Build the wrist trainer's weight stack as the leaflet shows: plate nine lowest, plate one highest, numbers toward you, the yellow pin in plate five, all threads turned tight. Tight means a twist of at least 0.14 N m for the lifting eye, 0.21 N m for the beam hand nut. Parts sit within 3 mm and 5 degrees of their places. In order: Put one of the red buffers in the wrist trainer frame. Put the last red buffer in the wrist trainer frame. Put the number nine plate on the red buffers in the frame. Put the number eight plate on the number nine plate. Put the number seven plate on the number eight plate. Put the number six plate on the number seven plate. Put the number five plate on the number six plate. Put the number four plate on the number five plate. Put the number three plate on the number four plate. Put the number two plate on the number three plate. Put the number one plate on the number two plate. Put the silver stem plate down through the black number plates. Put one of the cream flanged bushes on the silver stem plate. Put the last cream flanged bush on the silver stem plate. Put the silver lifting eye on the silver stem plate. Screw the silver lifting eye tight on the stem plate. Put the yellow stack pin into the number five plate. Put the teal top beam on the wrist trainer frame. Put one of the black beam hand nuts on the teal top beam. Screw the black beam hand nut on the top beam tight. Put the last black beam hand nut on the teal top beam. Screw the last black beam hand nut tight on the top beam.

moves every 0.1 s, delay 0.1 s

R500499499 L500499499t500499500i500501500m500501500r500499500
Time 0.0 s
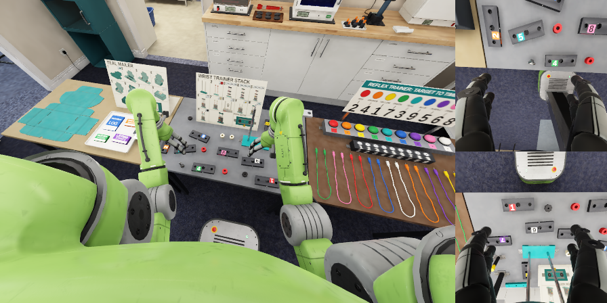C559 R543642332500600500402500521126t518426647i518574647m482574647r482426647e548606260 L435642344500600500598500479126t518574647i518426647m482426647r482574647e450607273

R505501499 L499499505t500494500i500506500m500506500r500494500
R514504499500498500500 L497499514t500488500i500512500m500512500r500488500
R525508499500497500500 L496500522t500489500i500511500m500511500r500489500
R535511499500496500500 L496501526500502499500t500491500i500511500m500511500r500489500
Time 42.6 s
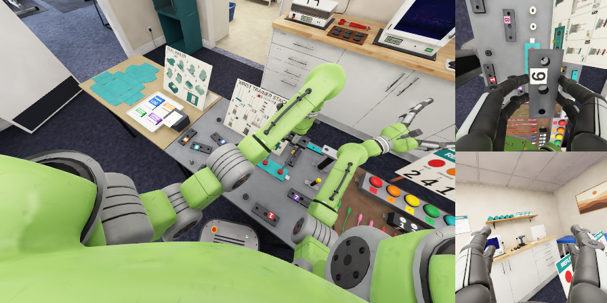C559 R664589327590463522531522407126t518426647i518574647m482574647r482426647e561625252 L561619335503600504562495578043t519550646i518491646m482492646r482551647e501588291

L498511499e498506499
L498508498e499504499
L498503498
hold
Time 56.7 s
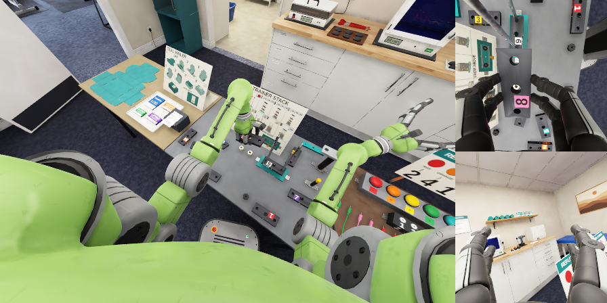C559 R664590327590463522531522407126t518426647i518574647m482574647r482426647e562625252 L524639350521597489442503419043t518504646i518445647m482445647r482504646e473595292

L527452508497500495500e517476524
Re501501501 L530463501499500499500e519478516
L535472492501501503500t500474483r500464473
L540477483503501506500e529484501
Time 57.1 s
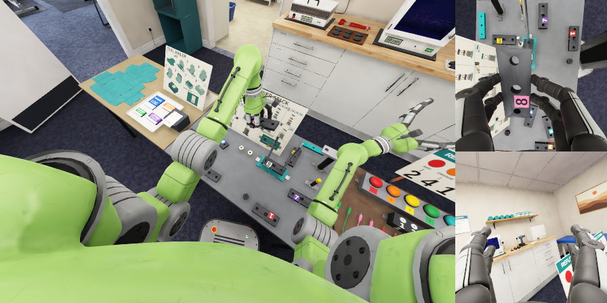C559 R664590326591463522531522407126t518426647i518574647m482574647r482426647e562626252 L537619354526595483442502419043t518504646i518445647m482445647r482504646e483581301

L543481472506502510500e533489492
L542484465509501512500e535491483
L535488464511501511500e530493478
L525493468511501509500e522498478
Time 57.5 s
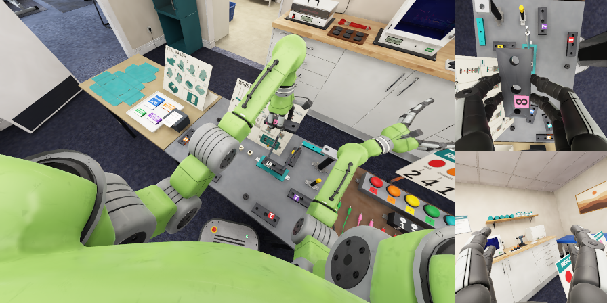C559 R664589326591463521531522407126t518426647i518574647m482574647r482426647e561626252 L552613345513599490440500420043t518504646i518445647m482445647r482504646e493577298

L515499476509501506500e513502483
L508505484506500503500e507505488
L502511492
L500512497
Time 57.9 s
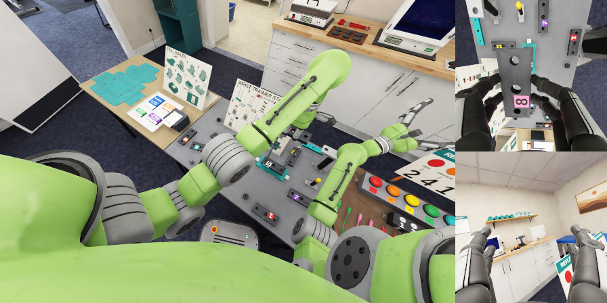C559 R664589327590463521531522407126t518426647i518574647m482574647r482426647e561626252 L560614335502600503439504421043t518504646i518445647m482445647r482504646e499578290

L499507499
hold
L498497498
hold
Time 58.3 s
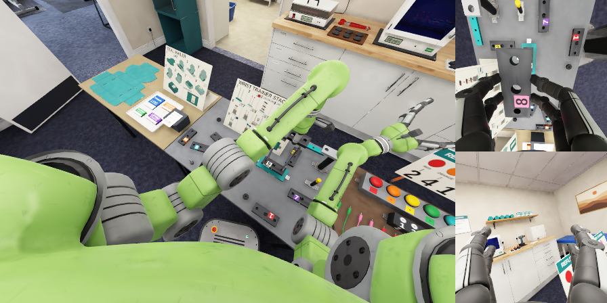C559 R664589327590463522531522407126t518426647i518574647m482574647r482426647e561626252 L560617334503600502439503421043t518504646i518445647m482445647r482504646e499580290

hold
hold
hold
L499497499501500500500
L498497499t500474484i500549492m500548492
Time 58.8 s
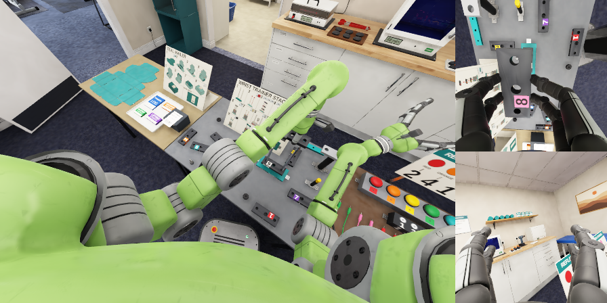C559 R664589327590463522531522407126t518426647i518574647m482574647r482426647e561626252 L560617334503600502439504421043t518504646i518445647m482445647r482504646e499580290

hold
hold
hold
L499501499501501499500
L500506499
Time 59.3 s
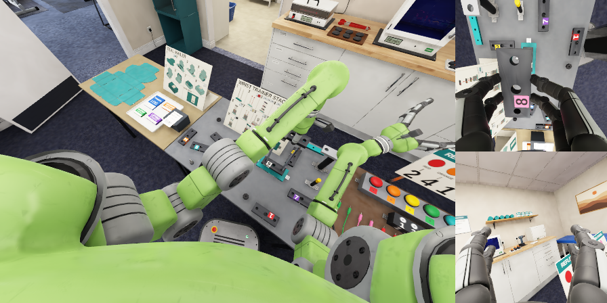C559 R664589327590463522531522407126t518426647i518574647m482574647r482426647e561626252 L560618335503600503439504421043t518504646i518445647m482445647r482504646e499580290

L500511498501500499500
L499511498
L499510498
L499506499
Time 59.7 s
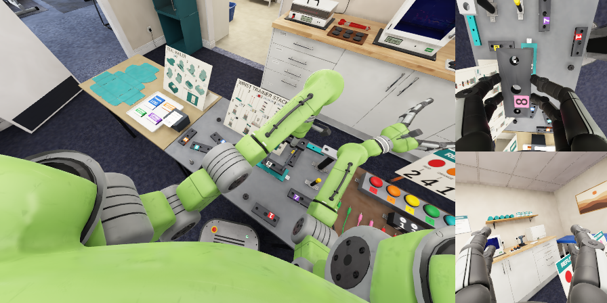C559 R664589327590463522531522407126t518426647i518574647m482574647r482426647e561626252 L560623334503600503439504421043t518504646i518445647m482445647r482504646e499584289

L499503499
L498499499
hold
hold
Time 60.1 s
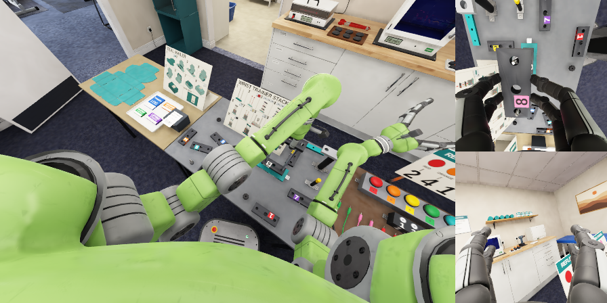C559 R664589327590463522531522407126t518426647i518574647m482574647r482426647e561626252 L561625334503600503439504421043t518504646i518445647m482445647r482504646e499586289

L497501499t500475485r500464474
L496505499
L496511499501500499500
L498515499
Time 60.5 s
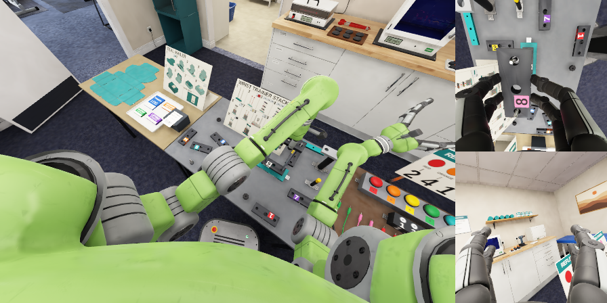C559 R664589327590463522531522407126t518426647i518574647m482574647r482426647e561626252 L560627335503600504439505421043t518504646i518445647m482445647r482504646e498587289

L498525499501500500500
L498534499
L498545499
L498552499
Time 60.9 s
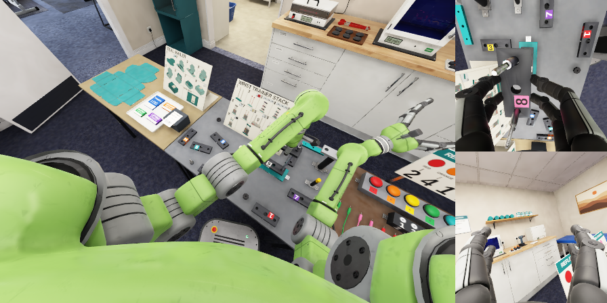C559 R664589327591463522531522407126t518426647i518574647m482574647r482426647e561626252 L560639335503600504439505421043t518504646i518445647m482445647r482504646e497594288

L498556499
L498556499
L498555499
L498552499
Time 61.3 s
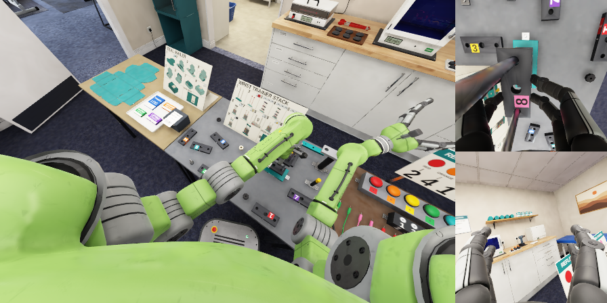C559 R664589327591463522531522407126t518426647i518574647m482574647r482426647e561626252 L560666335503600504439504421043t518504646i518445647m482445647r482504646e495608287

Re501499501 L498543499e499521499
L498533499
L498523499
L498516499
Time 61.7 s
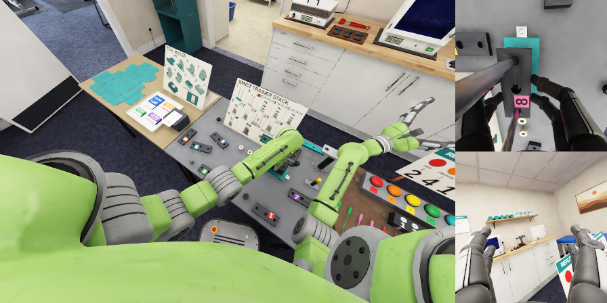C559 R664589327591463522531522407126t518426647i518574647m482574647r482426647e561625252 L560680335503600504439504421043t518504646i518445647m482445647r482504646e495612287

L498511499
L498507499i500548492m500547492r500465475
L498503499
hold
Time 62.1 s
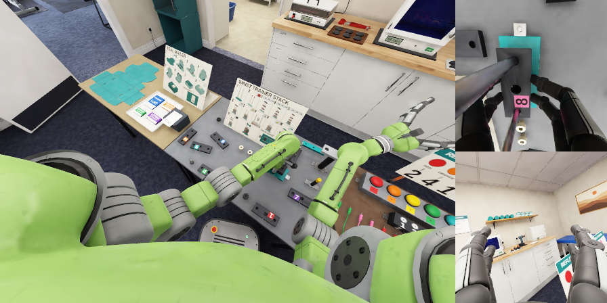C559 R664589327591463522531522407126t518426647i518574647m482574647r482426647e561625252 L560685335503600504439505421043t519504646i518445647m482445647r482504646e495614287

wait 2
Lt500509500i500493500m500493500r500506501
Lt500513500i500492500m500492500r500510502
Lt500513499i500491499m500491499r500510501
L498501499t500506500i500491499m500491499r500510501
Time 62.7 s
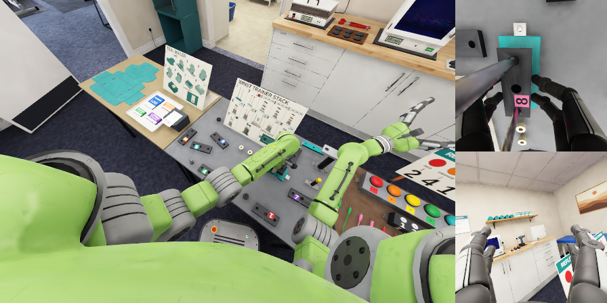C559 R664589327590463522531522407126t518426647i518574647m482574647r482426647e561625252 L560684335503600504439505421053t518510646i518441647m482442647r482508647e495614287

L499502499t500498501r500502500
Lt500496501i500498500m500498500
Lr500497499
hold
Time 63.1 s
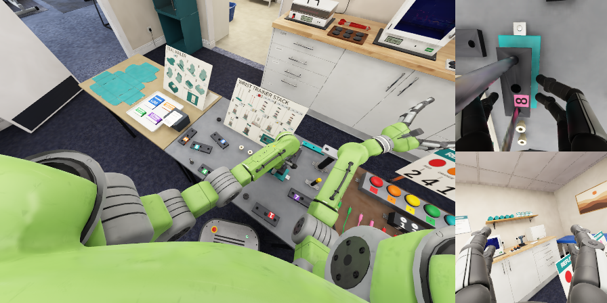C559 R664589327590463522531522407126t518426647i518574647m482574647r482426647e561625252 L560685335503600504439505421065t518514646i518433646m482433646r482515647e495614287

hold
R503491494 L499489499
R510482488 L498481498
R517472481 L494479493
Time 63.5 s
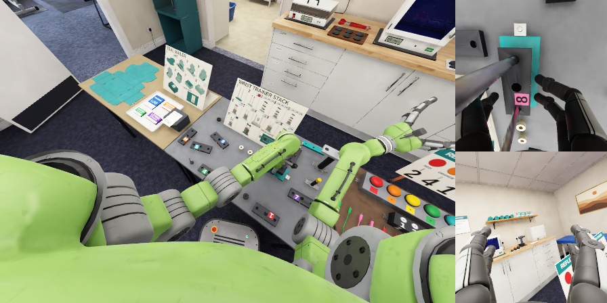C559 R666587325590463521531522407126t518426647i518574647m482574647r482426647e562624252 L560682335503600505439506421063t518513646i518434646m482434646r482513647e495614287

R523465475 L489484486
R528456470 L483486477
R531451467 L479487470
R531449466 L480490468
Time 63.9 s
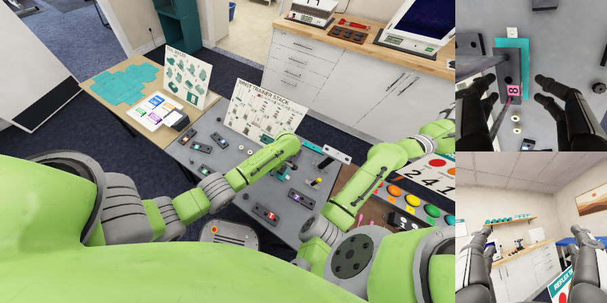C559 R676572315590463522531522407126t518426647i518574647m482574647r482426647e565619251 L555676328504600505439506421063t518513646i518434646m482434646r482513647e490615283

R532449466 L486493468499499500500
R533449466e521468499 L499498469499498500500
R532451467e522470500 L513502470499498500500e504502491
R529456470e523474499 L530505470499498501500
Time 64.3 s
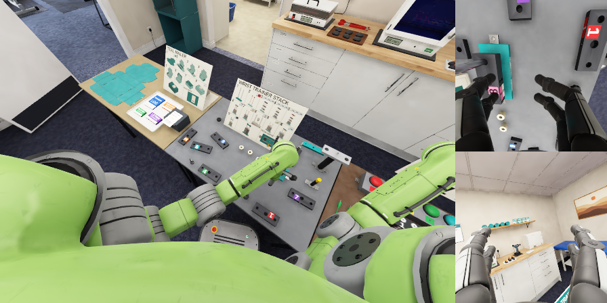C559 R690552302590463522531522407126t518426647i518574647m482574647r482426647e572608251 L552674316504600505440506420063t518513646i518434646m482434646r482513647e483618275

R525464474e521478499 L542507469498498501500
R518471480e517483499 L552507467498498501500
R511480486e510487499 L556509467498498501500
R504489493 L554510469
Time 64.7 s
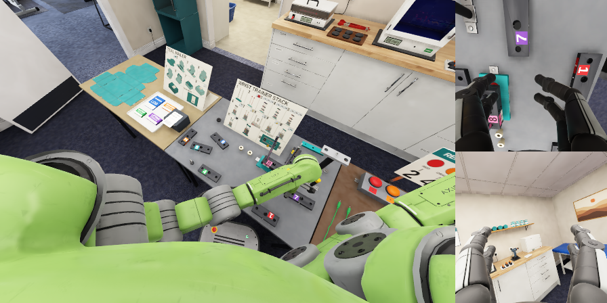C559 R699539292590463522531522407126t518426647i518574647m482574647r482426647e580599251 L570678303502600503442503418063t518513646i518434646m482434646r482513647e494615274

L547511473499499500500
L535514479
L524516486499499499500
L513518492
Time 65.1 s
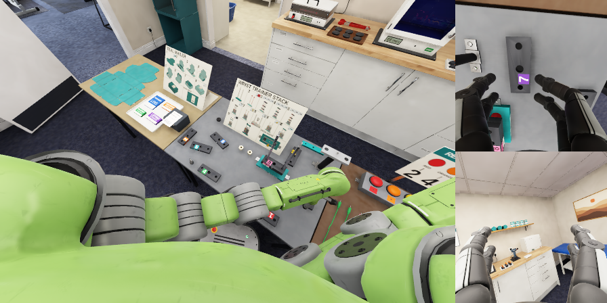C559 R700536291590463522531522407126t518426647i518574647m482574647r482426647e580596251 L587683292499600501444501417063t518513646i518434646m482434646r482513647e512607273

L505517497
L500512499
hold
hold
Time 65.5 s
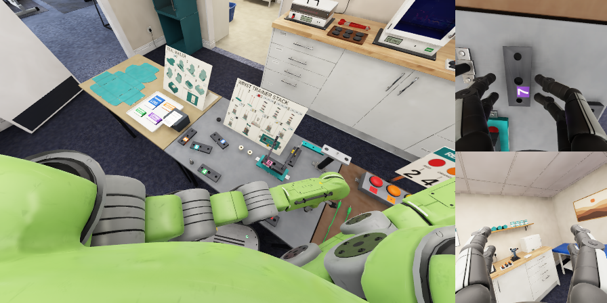C559 R700536291590463522531522407126t518426647i518574647m482574647r482426647e580596250 L590689291500600501444501417063t518513646i518434646m482434646r482513647e517605273

hold
L499506499
L500512498
L499513498
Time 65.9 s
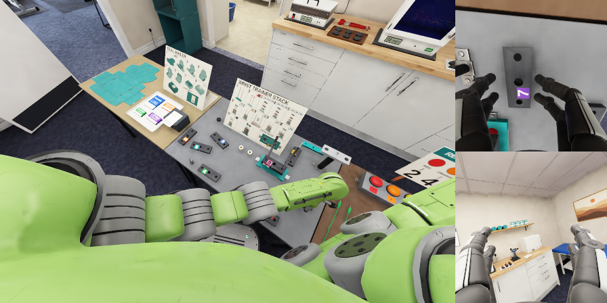C559 R700536291590463522531522407126t518426647i518574647m482574647r482426647e581596251 L590691291500600501444501417063t518513646i518434646m482434646r482513647e518605273

L499510498
L499508498
L499506499
hold
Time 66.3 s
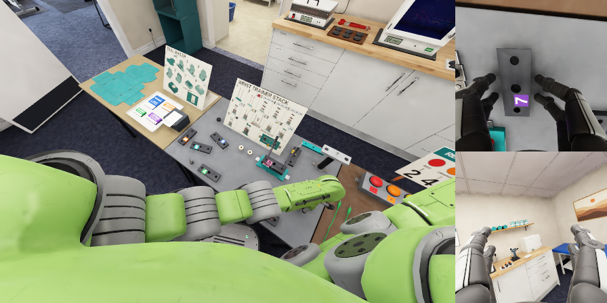C559 R700536291590463522531522407126t518426647i518574647m482574647r482426647e581596250 L590695290500600501444501417063t518513646i518434646m482434646r482513647e520604273

hold
hold
Lt500496500i500506500m500506500r500496500
hold
Lt500496500i500506500m500506500r500496500
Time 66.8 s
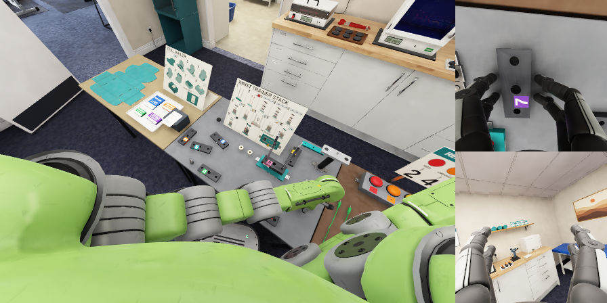C559 R700536291590463522531522407126t518426647i518574647m482574647r482426647e581596251 L591696291501600501444501417058t518511646i518437646m482437646r482511646e520604273

Lt500496500i500506500m500506500r500496500
Lt500496500i500506500m500506500r500496500
Lt500496500i500506500m500506500r500496500
Lt500496498i500509501m500509501r500494497
